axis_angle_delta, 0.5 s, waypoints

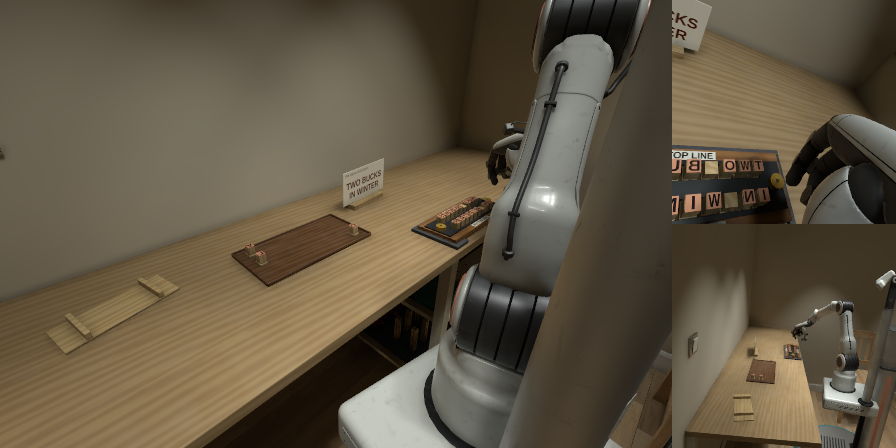R 417 -546 895, 1 -1 -100, 89 -46 1, 30, tips 23 31 156, 23 102 158, 9 62 105, -14 57 93, -30 56 84. Base. Camera -101 355 1264, 75 -48 -46, -54 -84 -2

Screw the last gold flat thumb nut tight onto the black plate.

position: -8.7 6.1 4.5; rotation: 0.01 0.02 -1.00 21.2; gripper: 3.0; thumb: -0.1 0.1 0.0; index: 0.0 0.0 -0.1; middle: 0.0 0.0 0.0; ring: 0.0 0.0 0.1; little: 0.1 0.0 0.0
base: 0.0 0.0 0.0
